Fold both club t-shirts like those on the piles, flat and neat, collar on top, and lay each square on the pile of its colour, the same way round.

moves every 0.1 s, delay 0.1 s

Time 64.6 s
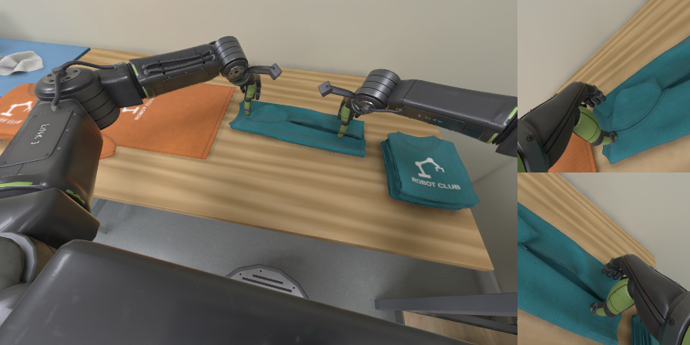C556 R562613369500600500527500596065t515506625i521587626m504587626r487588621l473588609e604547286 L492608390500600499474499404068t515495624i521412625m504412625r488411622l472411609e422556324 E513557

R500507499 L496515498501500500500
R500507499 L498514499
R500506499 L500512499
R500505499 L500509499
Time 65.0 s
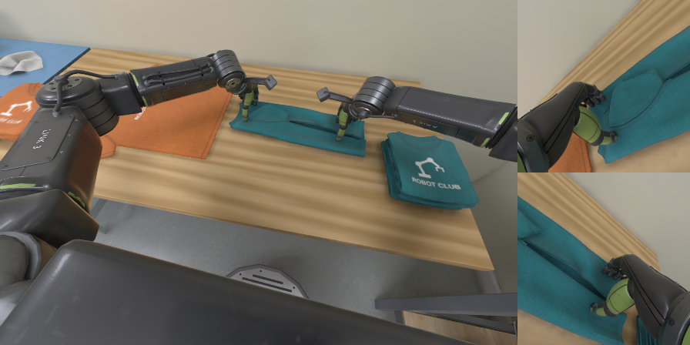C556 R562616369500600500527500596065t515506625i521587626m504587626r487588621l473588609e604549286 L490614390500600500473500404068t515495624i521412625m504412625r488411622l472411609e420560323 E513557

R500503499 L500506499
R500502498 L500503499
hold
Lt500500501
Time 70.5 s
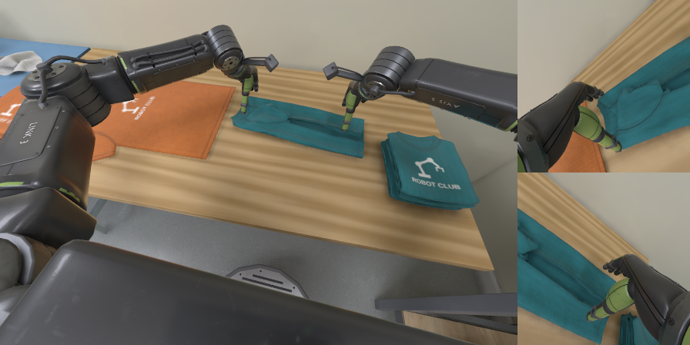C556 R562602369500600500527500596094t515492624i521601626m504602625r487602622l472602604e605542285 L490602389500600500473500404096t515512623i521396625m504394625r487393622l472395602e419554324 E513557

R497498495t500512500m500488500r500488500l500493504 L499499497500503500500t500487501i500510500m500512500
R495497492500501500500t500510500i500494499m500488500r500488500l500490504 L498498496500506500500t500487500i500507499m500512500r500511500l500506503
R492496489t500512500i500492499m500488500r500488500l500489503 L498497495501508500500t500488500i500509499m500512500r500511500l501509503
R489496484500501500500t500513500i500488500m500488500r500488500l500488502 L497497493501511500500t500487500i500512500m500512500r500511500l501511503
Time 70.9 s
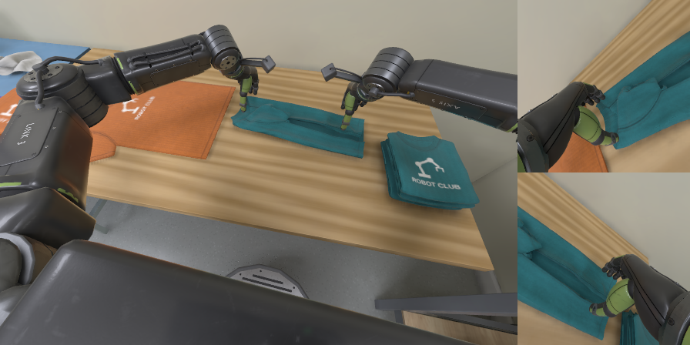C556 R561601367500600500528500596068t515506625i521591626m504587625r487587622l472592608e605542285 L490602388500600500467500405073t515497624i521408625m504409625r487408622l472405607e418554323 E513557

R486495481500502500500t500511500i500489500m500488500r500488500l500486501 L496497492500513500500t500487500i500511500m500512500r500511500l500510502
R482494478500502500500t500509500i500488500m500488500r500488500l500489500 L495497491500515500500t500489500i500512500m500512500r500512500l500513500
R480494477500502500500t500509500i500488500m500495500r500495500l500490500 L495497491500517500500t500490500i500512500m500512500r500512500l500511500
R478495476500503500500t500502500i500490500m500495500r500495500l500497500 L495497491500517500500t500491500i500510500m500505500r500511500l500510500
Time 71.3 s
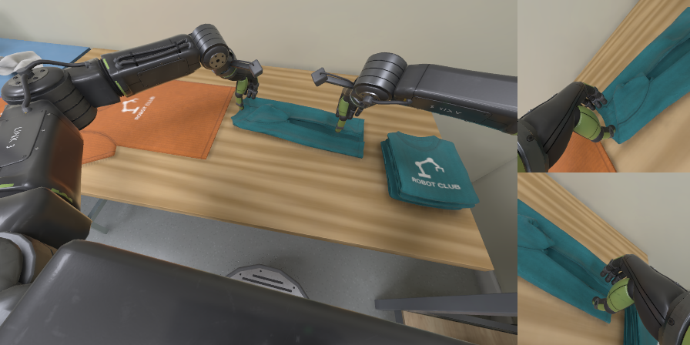C556 R554599359500600500530500595040t515519625i521576626m504572626r487572622l472576610e606540284 L488601385500600500449500414043t515482624i521424625m504424625r487422622l472421609e413554321 E513557

R477495476500503500500t500503500l500496500 L496497491500517500500t500498500m500505500r500506500
R476494477500502500500t500503499 L496497490500518499500t500497500m500503500r500503500l500504500
R476495479500502500500t501512498i500495499m500496499 L495497490500517500500i500502500m500502500
R476496480499502501500t500504499i500498499m500499499 L495497490500517500500t500489498i500506499m500503499
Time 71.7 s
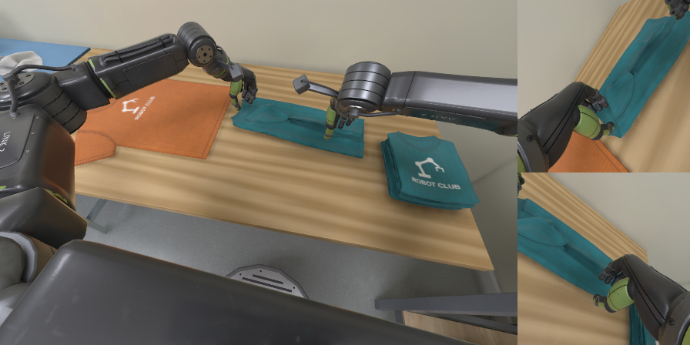C556 R545597349500600501534499594029t515524624i521569626m504569626r487569622l472571610e603538286 L486600382500600501428501430031t515477624i521431625m504431625r487430622l472428610e409555319 E513557

R475496481499503501500t500499501i500501500 L496497490499517500500t500497499i500502499m500501499e495499497
R476496483i500502500m500502500 L495497491499517500500t500501500i500499500m500501500
R475496485500502500500 L496496490500518500500
R475497486500503500500t500499500 L496497490500518500500
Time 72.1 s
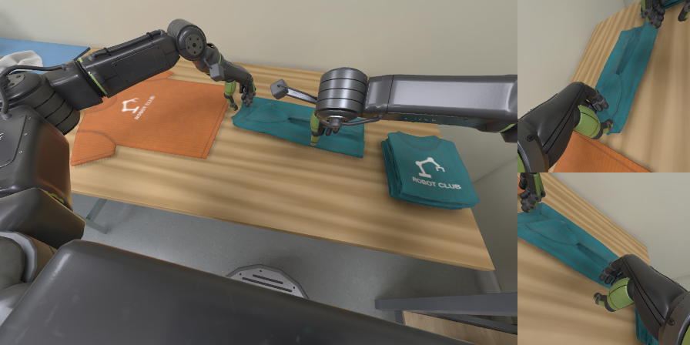C556 R534596341500600500537500593027t515526625i521568625m504568625r487569622l472571610e598537290 L484599378500600500413500451025t515473624i521433625m504432625r487431622l472429609e407555318 E513557

R475498487500503500500 L496497490500517500500i500499500
R475498489500502500500 L496497490500517500500
R475498491500502500500 L496497490500517500500
R476498493500503500500 L496497490500518500500
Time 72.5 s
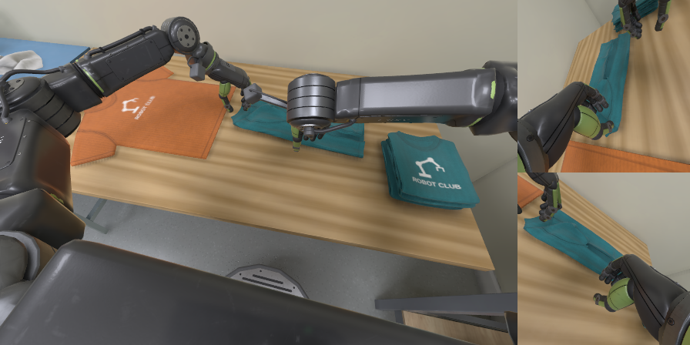C556 R523595336500600500541499591028t515525625i521568625m504569625r487569622l472571610e589536295 L483598374500600500403501475028t515475624i521432625m504432625r487431622l472429609e407556317 E513557

R476499494500503500500 L496496490500518500500
R474499495500503500500 L496496490500517500500
R473499496500503500500 L496497490500517500500
R472500497500503501500 L496498491500516501500
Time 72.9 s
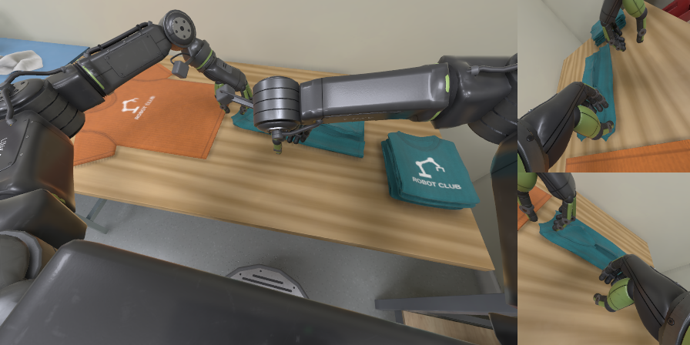C556 R512595334501600500545499589028t515525625i521568625m504569625r487569622l472571610e578536300 L481597370501600500400501501028t515475624i521432625m504432625r487431622l472429609e408557318 E513557

R472500497500503501500 L497497492500514501500e505496503
R472500498500503500500 L498497493500512500500
R471500499500503500500 L498497494500510500500
R470500500500503500500 L499498495500506500500
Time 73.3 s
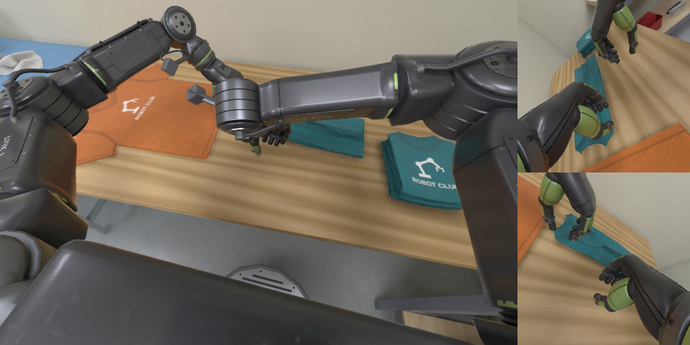C556 R500596334500600500549500587028t515525625i521568625m504569625r487569622l472571610e565537303 L479597367501600500402500521028t515475624i521432625m504432625r487431622l472429609e409557319 E513557

R471500500500503500500 L500498497500503500500
R474500501500503500500
R478501502501502501500 L501499498
R483500502501502501500
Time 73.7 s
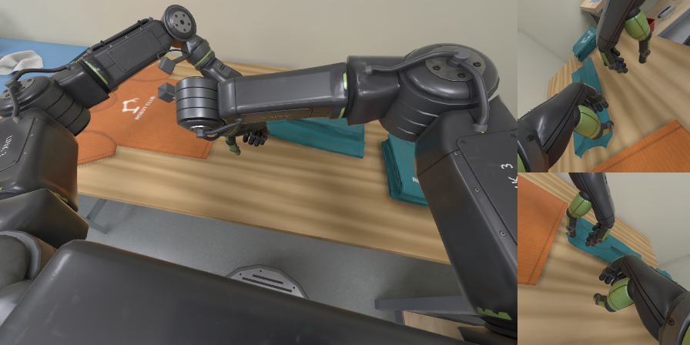C556 R487596334501600500553500585028t515525625i521568625m504569625r487569622l472571610e551538303 L479596367501600500403501526028t515475624i521432625m504432625r487431622l472429609e410557319 E513557

R487500502
R491500501500501500500
R495500500
R498499499
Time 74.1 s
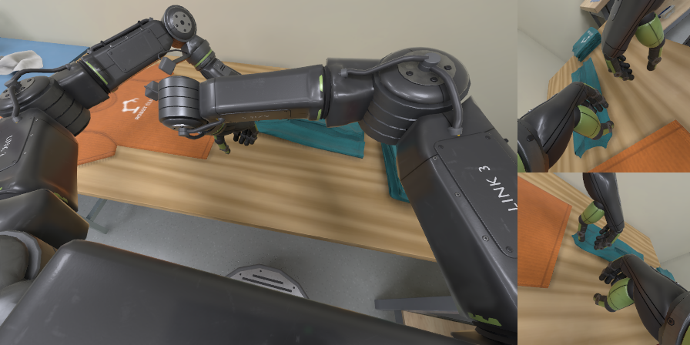C556 R482597335500600500555500584028t515525625i521568625m504569625r487569622l472571610e544539303 L479597366501600500403500525028t515475624i521432625m504432625r487431622l472429609e410557319 E513557

hold
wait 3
R502499499
hold
hold
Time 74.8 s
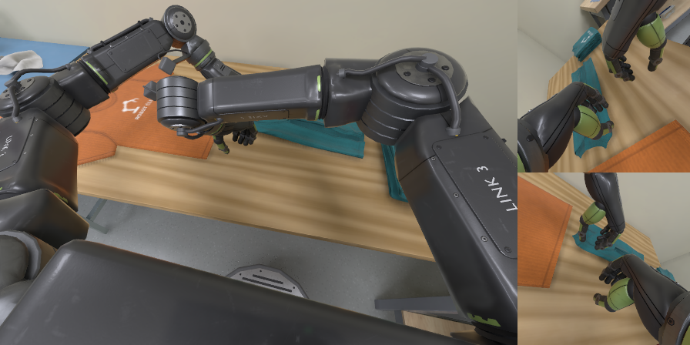C556 R482597336500600500555500584028t515525625i521568625m504569625r487569622l472571610e544539303 L479597366501600500403500525028t515475624i521432625m504432625r487431622l472429609e410557319 E513557

hold
B501503497
B506511489
B514522478
B521533467
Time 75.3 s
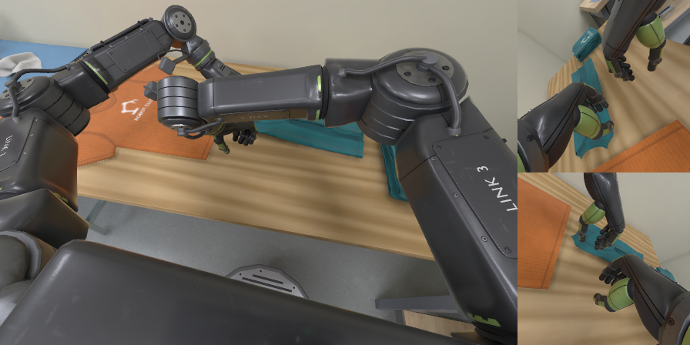C556 R481597336500600500555500584028t515525625i521568625m504569625r487569622l472571610e543539304 L479596367500600501403500525028t515475624i521432625m504432625r487431622l472429609e409557320 E513557

L498502503499501500500 B526542458
B531548451
B533551448
B534552447
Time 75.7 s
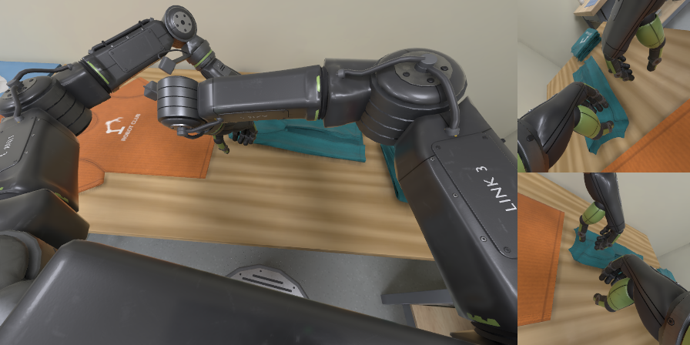C556 R482597336500600500555500584028t515525625i521568625m504569625r487569622l472571610e544539303 L479597367500600500404500526028t515475624i521432625m504432625r487431622l472429609e411557320 E513557

B532549449
B528544454
B523536462
B517527473
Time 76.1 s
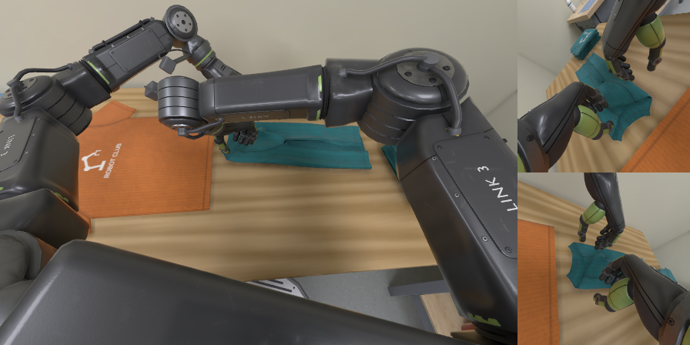C556 R482597335500600500555500584028t515525625i521568625m504569625r487569622l472571610e545539302 L480597366501600500404501526028t515475624i521432625m504432625r487431622l472429609e412557318 E513557

B510516484
hold
hold
hold
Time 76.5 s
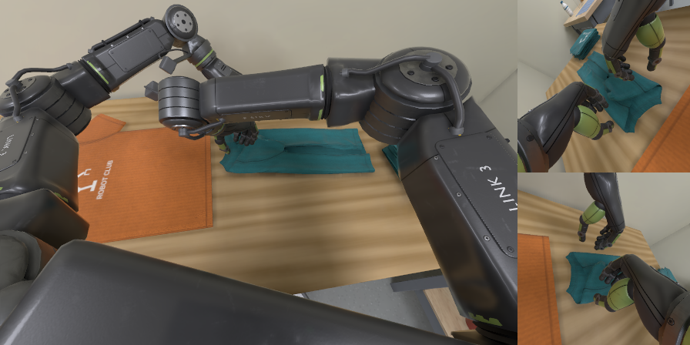C556 R483597335500600500555500584028t515525625i521568625m504569625r487569622l472571610e546538302 L480597366500600500404500526028t515475624i521432625m504432625r487431622l472429609e411557318 E513557

hold
hold
L499500501
hold
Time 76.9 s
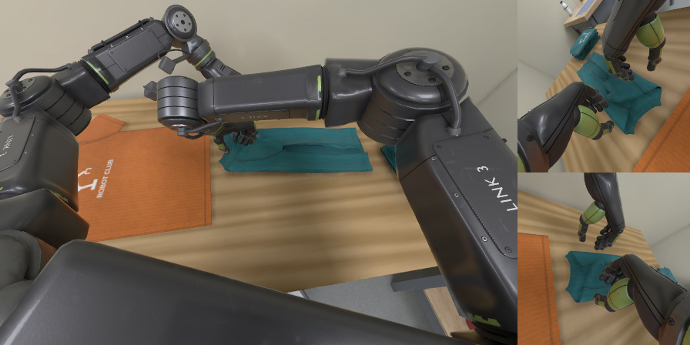C556 R482597336500600500555500584028t515525625i521568625m504569625r487569622l472571610e544539303 L479597367500600500404500526028t515475624i521432625m504432625r487431622l472429609e410557319 E513557

hold
R501501498 L501501498
R500504499 L500504499
R500509499e499512501 L500509499
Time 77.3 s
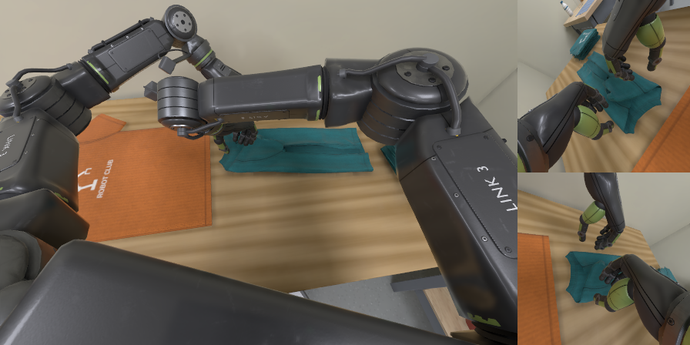C556 R482597336500600500555500584028t515525625i521568625m504569625r487569622l472571610e544539303 L479597366500600500404500526028t515475624i521432625m504432625r487431622l472429609e410557319 E513557

R501513499e499521502 L501513499
R501516498e500519501 L501516499
R501517499e499519501 L501516499
R500518498e498523500 L501517498e500504499
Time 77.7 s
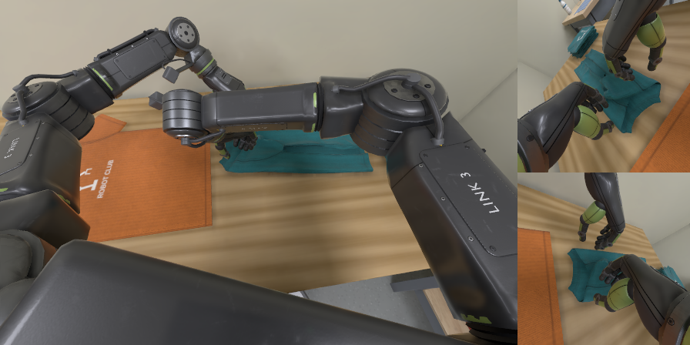C556 R482603335500600500555500584028t515525625i521568625m504569625r487569622l472571610e544545303 L479602367500600500404500526028t515475624i521432625m504432625r487431622l472429609e411559319 E513557

R500517498e498520499 L501515499e501506499
R500519498500501500500e498522498 L500518499
R500518499e497521498 L501517499
R500517499e498518498 L501516499501501500500
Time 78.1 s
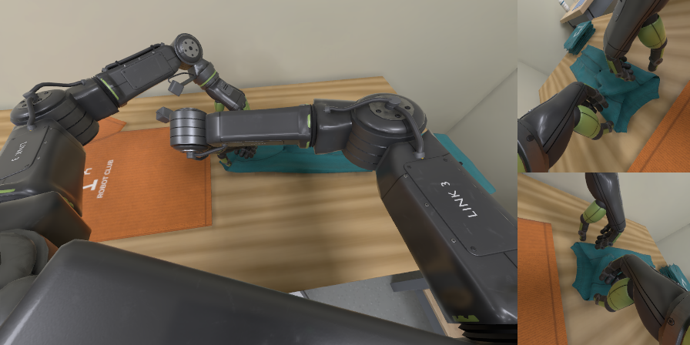C556 R481612335500600500555500584028t515525625i521568625m504569625r487569622l472571610e544555303 L479611367500600500403500526028t515475624i521432625m504432625r487431622l472429609e411563318 E513557

R501515498 L501515498
R500509498 L501508499
R501506499e500510498 L501505499
L501502499
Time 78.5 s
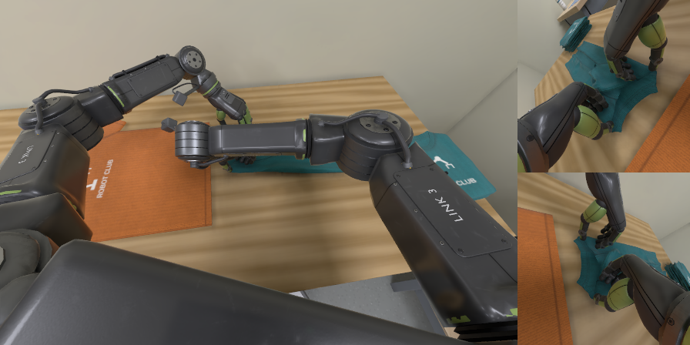C556 R481617335500600500555500583028t515525625i521568625m504569625r487569622l472571610e543560302 L479617367500600500404500527028t515475624i521432625m504432625r487431622l472429609e411565318 E513557

R501501499i500501501m500500501 L501501499m500499500
hold
hold
R500501498t500506500i500495500m500495500r500495500l500495500 Lt500496500i500503500m500503500r500506500l500505500
R500501497 L500500499
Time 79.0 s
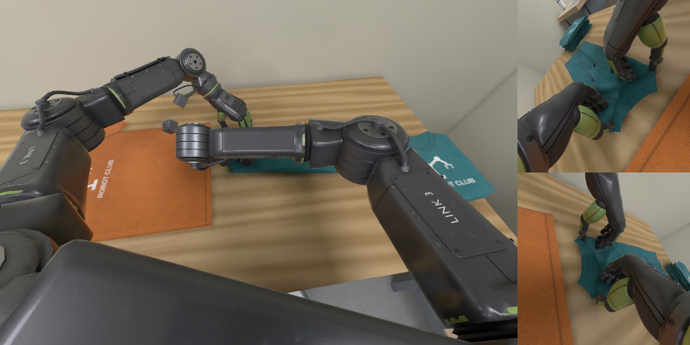C556 R481618336500600500555500583028t515525625i521568625m504568625r487569622l472571610e543562303 L479618367500600500404500527027t515475624i521432625m504432625r487431622l472429609e412566318 E513557

R499501497i500494500m500495500r500495500l500494500 L499500499t500496500i500504500m500504500r500506500l500505500
R499501496t500505500i500494500m500495500r500494500l500494500 L498500500t500496500i500504500m500504500r500506500l500506500
R499501496t500505500i500494500m500495500r500495500l500494500 Li500504500r500506500l500506500
R499502496t500505500i500494500m500495500r500494500l501494500 L499501499t500496500i500504500m500504501r500506500l500506500
